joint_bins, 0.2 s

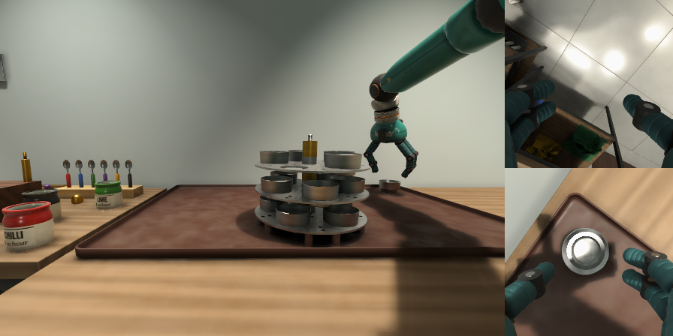R joints 93 113 -96 57 -75 67 -27, 332 -825 76, -3 -32 -95, -99 10 0, 65, tips 0 -42 145, 12 40 146, -12 41 146. L joints 142 98 -103 109 -69 91 113, 456 357 176, 0 0 -100, 24 97 0, 66, tips 0 42 145, 12 -41 147, -12 -40 147. Torso joints 375. Base. Head -46 7. Camera 159 -66 160, 69 -71 -12, -72 -70 0

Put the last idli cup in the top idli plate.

124 122 124 120 132 120 122 133 128 128 128 128 128 128 128 128 128 128 128 128 128 128 128 128 135 128 128 128 128 128 128 128 128 128 128 128 128 128 128 128
